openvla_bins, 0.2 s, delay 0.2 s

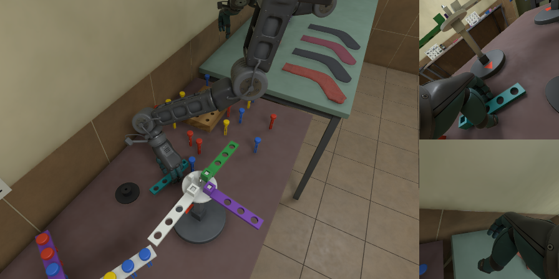R 68 -493 1197, -2 68 73, -30 -71 64, 60, tips 15 9 124, 21 84 125, 4 84 125, -12 85 122. L -143 129 940, -2 68 73, -75 -50 44, 39, tips 15 -20 124, 24 -74 125, 6 -74 125, -10 -40 66. Base. Camera 797, 2 -67 -74

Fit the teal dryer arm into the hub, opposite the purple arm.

128 128 128 128 128 128 159 128 128 128 128 128 128 128 128 128 128 128 128 128 128 128 128 128 128 15 129 110 123 127 137 126 128 137 125 128 128 126 128 128 128
